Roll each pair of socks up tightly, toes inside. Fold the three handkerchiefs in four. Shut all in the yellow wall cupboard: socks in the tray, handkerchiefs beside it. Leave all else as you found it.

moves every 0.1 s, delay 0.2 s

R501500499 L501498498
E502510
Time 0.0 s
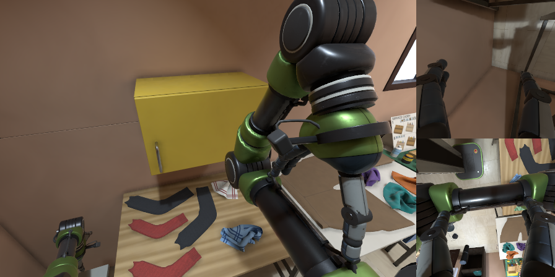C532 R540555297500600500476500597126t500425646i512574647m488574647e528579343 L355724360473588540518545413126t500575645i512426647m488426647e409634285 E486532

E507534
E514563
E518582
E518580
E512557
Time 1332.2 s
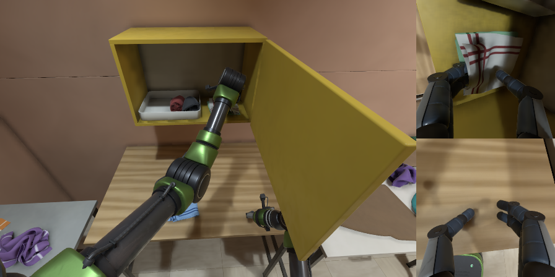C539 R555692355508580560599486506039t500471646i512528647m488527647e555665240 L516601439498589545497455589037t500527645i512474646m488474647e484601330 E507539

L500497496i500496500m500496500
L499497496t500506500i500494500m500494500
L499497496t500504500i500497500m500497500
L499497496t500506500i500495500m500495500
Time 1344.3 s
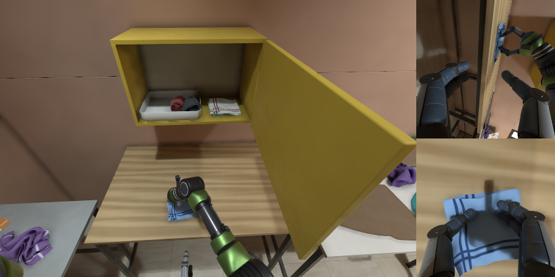C539 R466695372501590544598490517038t500472645i512528647m488527647e527648277 L478695305496530595499405530057t500537645i512464646m488463646e404655247 E507539

R504503491
R504503489499502499500
R505503488498501499500
R505503487498502499500
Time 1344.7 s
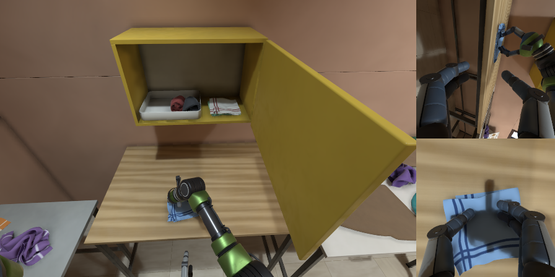C539 R467695371501590543598491516040t500471645i512528647m488528647e528649276 L478695305496530595499405530057t500537645i512464646m488463646e404655247 E507539

R505503487497501499500
R505503486497502499500
R506503485496502499500
R506503485495502499500
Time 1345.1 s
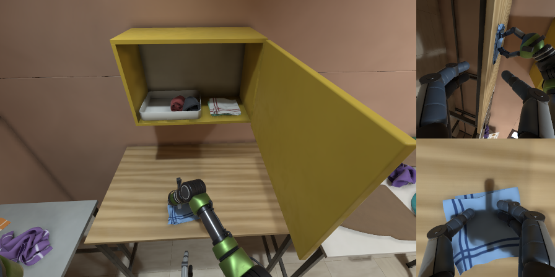C539 R468695368502591542599491515040t500471645i512528647m488528647e529650274 L478695305496530595499405530057t500537645i512464646m488463646e404655247 E507539

R506503485495502499500
R506503485495502499500
R506502484494502500500
R506502484494502500500
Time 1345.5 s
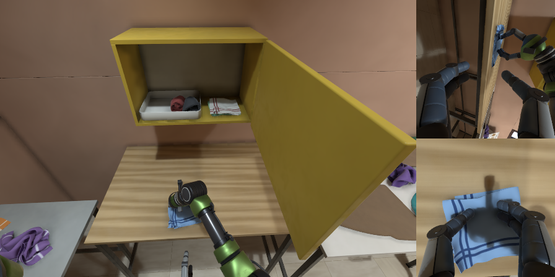C539 R469695364503592538599492513040t500471646i512528647m488528647e530652272 L478695305496530595499405530057t500537645i512464646m488463646e404655247 E507539

R506502484494502500500
R506502485494502499500
R506502485494502499500
R506501486495502499500
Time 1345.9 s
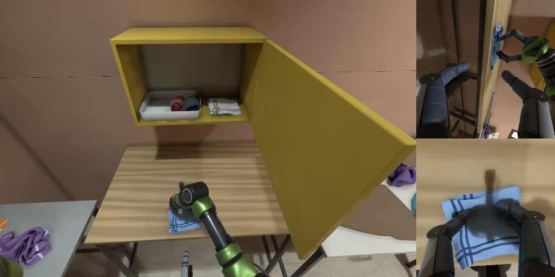C539 R471695359503595532599493511040t500471646i512528647m488528647e531653270 L478695305496530595499405530057t500537645i512464646m488463646e404655247 E507539

R506501486495502500500
R506501487496502500500
R505501487496502500500
R504501489t500501500
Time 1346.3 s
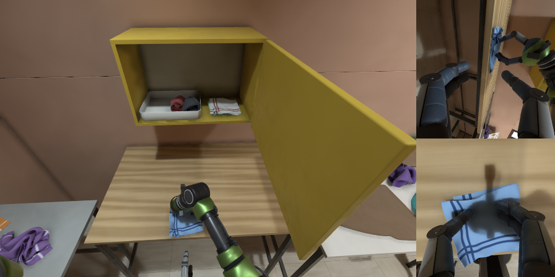C539 R473695355504596527599493509041t500470646i512528647m488528647e532654268 L478695305496530595499405530057t500537645i512464646m488463646e404655247 E507539

R504501490497501500500t500501500
R504501491497501500500
R503501492
R503501494
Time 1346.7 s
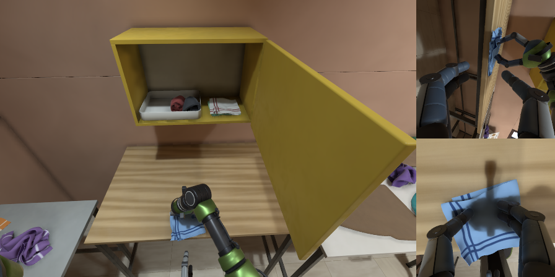C539 R474695351504597524600494507040t500471646i512528647m488528647e533655267 L478695305496530595499405530057t500537645i512464646m488463646e404655247 E507539

hold
hold
hold
hold
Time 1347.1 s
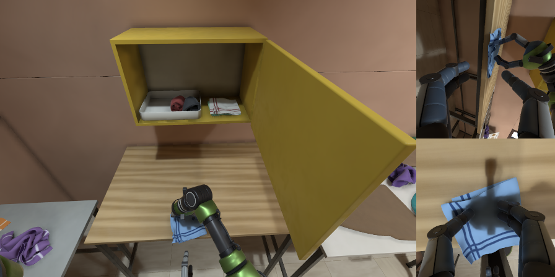C539 R474695350504597522600495507040t500471646i512528647m488528647e534655266 L478695305496530595499405530057t500537645i512464646m488463646e404655247 E507539

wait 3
R501502498499501500500
hold
R501502497
R502501496500501500500
R502502495500502500500m500499500
R503502494500503500500
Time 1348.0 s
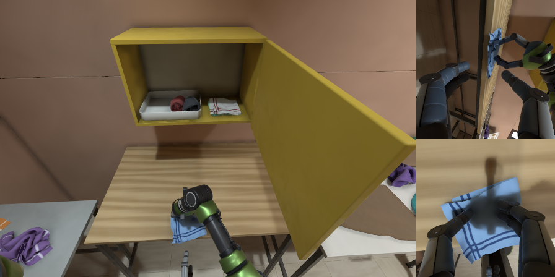C539 R474695349504598521600495506040t500471646i512528647m488528647e534655266 L478695305496530595499405530057t500537645i512464646m488463646e404655247 E507539

R503502493500503500500
R503502493499503500500
R503502492499504500500
R503502492499504499500
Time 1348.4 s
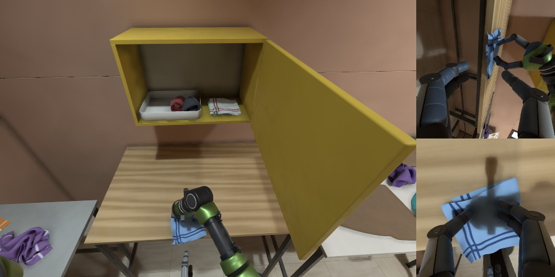C539 R475695348504598521600496503040t500471646i512528647m488528647e535656264 L478695305496530595499405530057t500537645i512464646m488463646e404655247 E507539

R503502491499504499500
R503502491499504499500
R504502491499504500500
R504502491499504500500
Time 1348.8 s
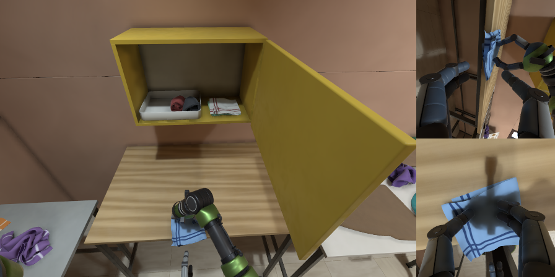C539 R475695346505598520600496499039t500471646i512528647m488527647e535657263 L478695305496530595499405530057t500537645i512464646m488463646e404655247 E507539

R504502491499504500500m500501500
R503502491499504499500
R503502491499504499500
R503502491499504500500
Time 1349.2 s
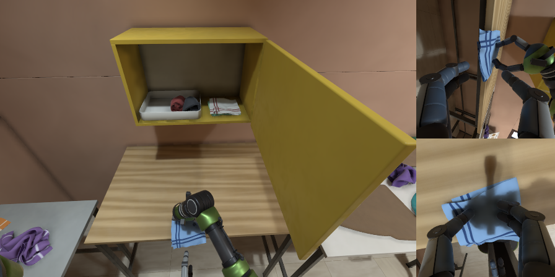C539 R476695344505598519600496494039t500471646i512528647m488527647e536658261 L478695305496530595499405530057t500537645i512464646m488463646e404655247 E507539

R503502492500504500500
R503502492500504500500
R503502493499503499500
R503502493499503499500
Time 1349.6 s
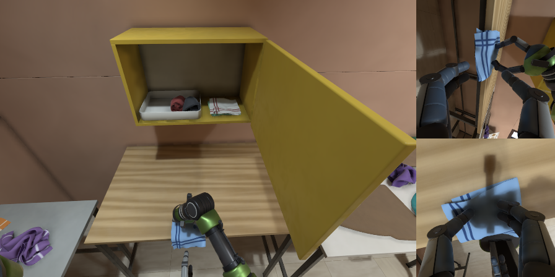C539 R477695342506598519599496489040t500471646i512528647m488528647e537658259 L478695305496530595499405530057t500537645i512464646m488463646e404655247 E507539

R503502494
hold
R502502496499501500500
hold
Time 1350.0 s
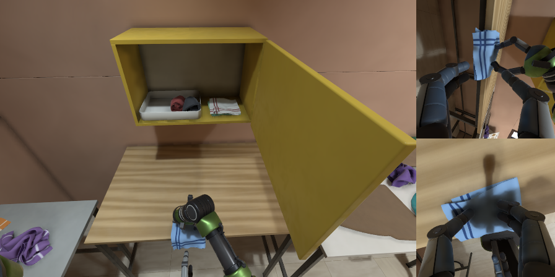C539 R478695340507598518599496486040t500471646i512528647m488528647e538659257 L478695305496530595499405530057t500537645i512464646m488463646e404655247 E507539

hold
R501502498500500499500
hold
hold
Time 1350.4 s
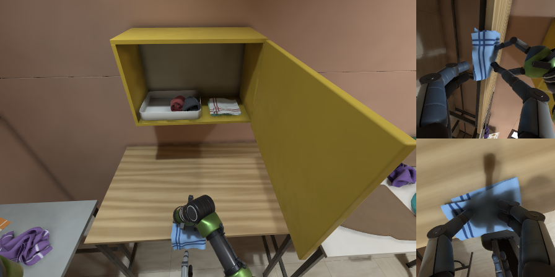C539 R478695340506598518599496485040t500471646i512528647m488528647e538659257 L478695305496530595499405530057t500537645i512464646m488463646e404655247 E507539

L500503506t500503500i500497500m500497500
L499506513501500501500t500504500i500496500m500496500
L498508519t500506500i500494500m500494500
Rt500500499 L498509521502500501500t500504500i500496500m500496500
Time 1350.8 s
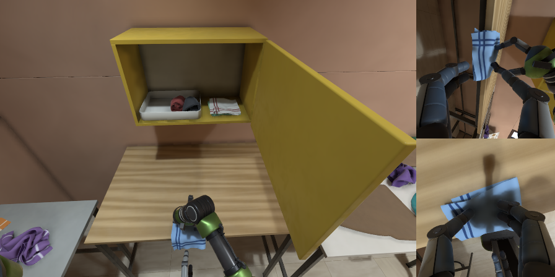C539 R478695340507598518599496485040t500471646i512528647m488528647e538659257 L478695306496530595499405530059t500539645i512463646m488462646e404655247 E507539

L498510521t500506500i500494500m500494500
L498510521502500500500
L499511519502500500500
Rt500500501 L500512516503500500500t500503500i500496500m500497500
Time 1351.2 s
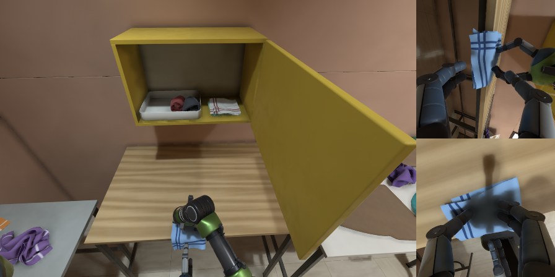C539 R478695340507598518599496485040t500471645i512528647m488528646e538659257 L477698313496529596500404529071t500545645i512457646m488456646e407656239 E507539

Ri500498500m500498500 L500513514503500500500t500503500m500497500
Rt500504499i500495499m500496499 L500513513503500500500
Rt500506499i500494499m500494499 L500509513503500500500
Rt500505499m500496499 L499505511
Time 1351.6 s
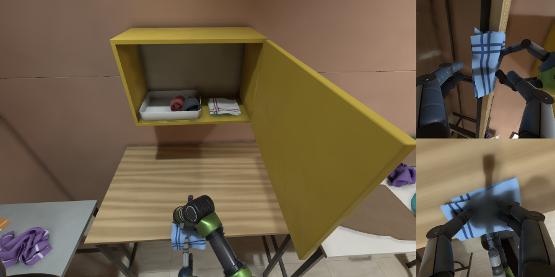C539 R478695340507598518599496485039t500471645i512527647m488527646e538659257 L477702319496526597499403526079t500548645i512453646m488453646e412657234 E507539

Rt500502500i500498500m500498500 L500501511503500500500
L500498510503500500500
L500497511
Rt500499501 L499497512t500499500i500501500m500501500
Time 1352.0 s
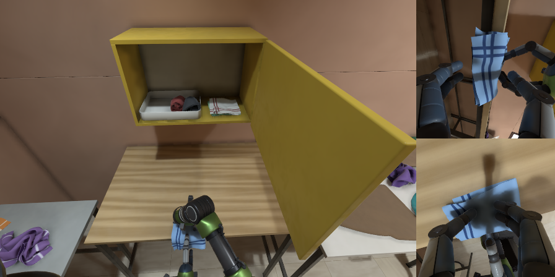C539 R478695340507598518599496485031t500475644i512522646m488524646e538659257 L477704323496522597499403522080t500549645i512452646m488452646e417659232 E507539

L499497513t500495500i500504500m500504500
Ri500501501m500500501 L500496513t500497500
L500495508t500497500m500502500
L501493504t500494500i500505500m500505500
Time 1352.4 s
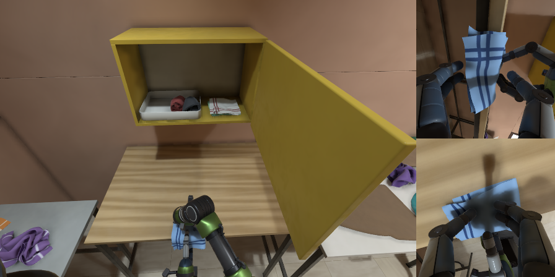C539 R478695340507598518599496485031t500475645i512522646m488524646e538659257 L476703328496521598499402521076t500547645i512454646m488454646e420659231 E507539

Rm500499500 L501492500t500499500i500501500m500501500
L501492499t500495500i500504500m500504500
L500492498i500503500m500503500
L500492498t500497500m500502500
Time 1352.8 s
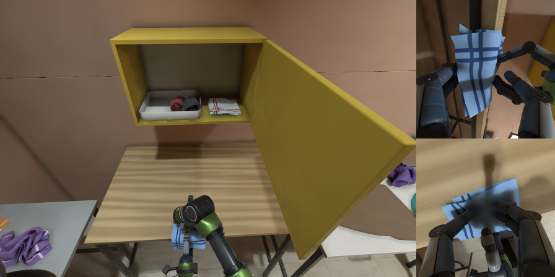C539 R478695340507598518599496485032t500475645i512523647m488524646e538659257 L477701329496521598499402521069t500543645i512458646m488457646e421659230 E507539

Lt500493499i500506500m500506500
Lt500498500i500501500m500501500
Lt500494500i500505500m500505500
Lt500502500i500499500m500501500
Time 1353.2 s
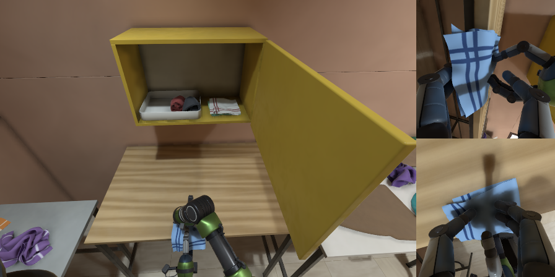C539 R478695340507598518599496485032t500475645i512523647m488524646e538659257 L477699329496521598499402521059t500538645i512462646m488461646e419659229 E507539

Lm500500501
Li500499500m500499500
Lt500502500
hold
L501499497
L501498495t500498500i500502500m500502500
L501498493t500497500
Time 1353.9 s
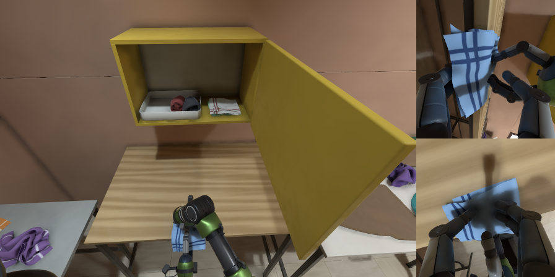C539 R478695340507598518599496485032t500475645i512523647m488524646e538659257 L476699329496521598499402521060t500539645i512462646m488462647e419659229 E507539

L500498493t500499500
L500498494t500498500
L501497495499500500500t500495500i500504500m500504500
L501496496i500505500m500505500
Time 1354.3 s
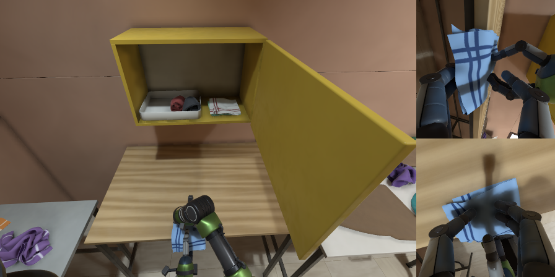C539 R478695340507598518599496485032t500475645i512523647m488524646e538659257 L477699327496521598499402521057t500537645i512464646m488464647e418658229 E507539

L501496497499500500500t500495500i500505500m500505500
L500497498498500500500t500496500i500505500m500505500
L501497498t500498500i500502500m500502500
L501497498498500500500m500502500
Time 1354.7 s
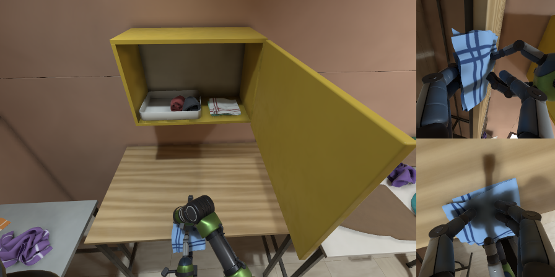C539 R478695340507598518599496485032t500475645i512523647m488524646e538659257 L477698326496522597499402522048t500533645i512468647m488468647e416658229 E507539

L501497498498500500500t500499500i500501500
L500498498498500500500t500495499i500504499m500504499
L500498498498500500500t500496500i500505500m500505500
L500497499498500500500t500496500m500505500
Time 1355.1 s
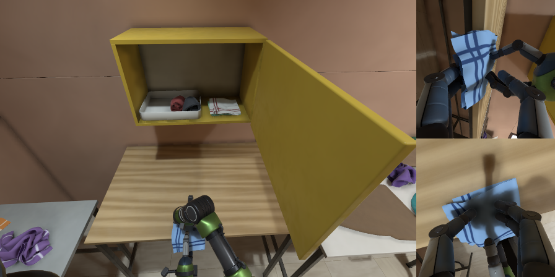C539 R478695340507598518599496485032t500475645i512523647m488524646e538659257 L477697326496524597499403524044t500531645i512470647m488470647e415657229 E507539

L501497499498500500500t500497501i500506501m500504501
L501498499498500500500t500496500m500505500
L501499498498500500500t500496500i500505500m500505500
L500500497498500500500t500495500i500506500m500506500
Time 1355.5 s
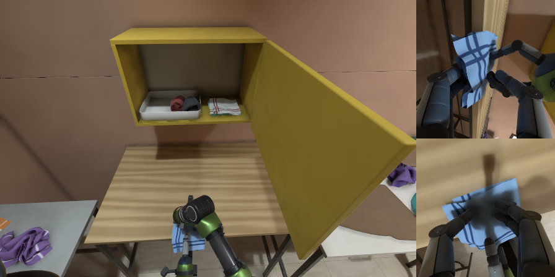C539 R478695340507598518599496485032t500475645i512523647m488524646e538659257 L477697325496527596499404527034t500526645i512475647m488475647e414657229 E507539

L500500497498500500500t500496500i500506500m500505500
L500501497498500500500t500496500i500506500m500505500
L500501498498500500500t500495500i500506500m500506500
hold
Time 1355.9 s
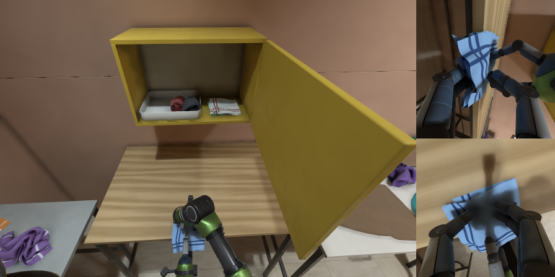C539 R478695340507598518599496485032t500475645i512523647m488524646e538659257 L477697325496529596499404529022t500521645i512481647m488481647e413657229 E507539

Lt500499500i500502499m500501499
L501499499t500496499i500504499m500504499
Lt500499500i500502500m500501500
Lt500496499i500504499m500504499
Lt500493497i500506498m500506498
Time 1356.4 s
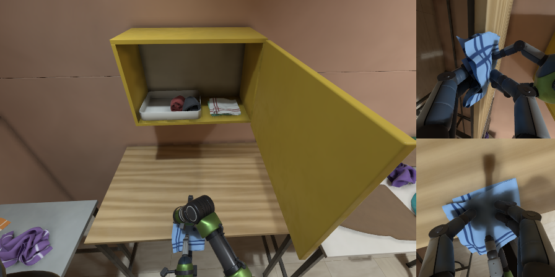C539 R478695340507598518599496485032t500475645i512523647m488524646e538659257 L477697325496531595499405531012t500516645i512487646m488487646e413656229 E507539

Lt500490496i500508497m500508497
hold
hold
Lm500504499
